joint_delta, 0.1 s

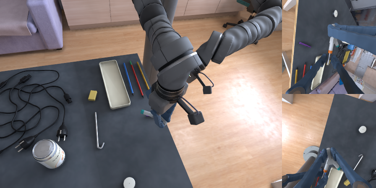R joints 54 -18 20 62 99 145 81, 664 -157 139, 1 8 -100, 56 -83 -6, 12. L joints 65 15 -82 83 -112 48 -120, 568 -172 144, 15 -74 -66, 15 -64 75, 15. Camera 891 -301 608, -58 16 -80, 16 98 8

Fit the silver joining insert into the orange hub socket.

R500500500500500500500488 L499503496517483498523500
